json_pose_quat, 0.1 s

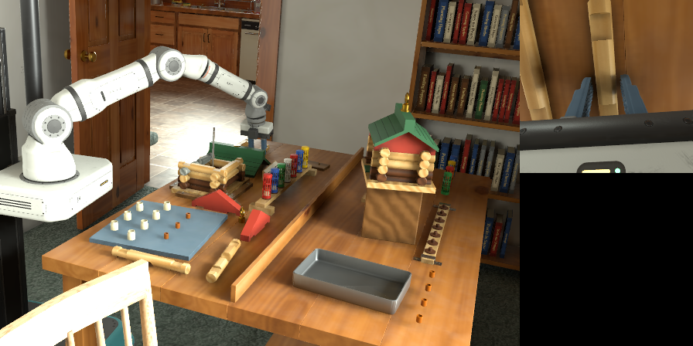R 533 611 16, 4 26 -97, 99 -13 0, 35. Base. Camera 1019 -1492 654, -21 93 -32, 97 24 6
{"arm": {"position": [0.533, 0.611, 0.016], "rotation": [0.085, -0.745, -0.654, -0.101], "gripper": 0.035}, "base": [0.000, 0.000, 0.000]}

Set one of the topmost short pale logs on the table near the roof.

{"arm": {"gripper": 0.045}}
